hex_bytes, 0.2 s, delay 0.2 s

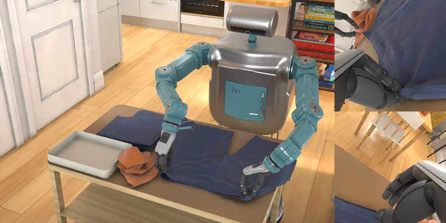R -6 959 1351, 4 100 6, -57 7 -82, 18, tips 15 30 124, 21 64 125, 4 63 125. L 302 1000 1239, -9 98 -19, 91 0 -42, 0, tips 16 -37 126, 23 -51 126, 5 -50 127. Base. Camera 1829, 0 47 88, 100 0 0

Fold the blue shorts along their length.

8067DB7CC7D67F57C7B887FA7BB80280084E8008008527FE800800800800800800FFF800800800800800800800800800800800800
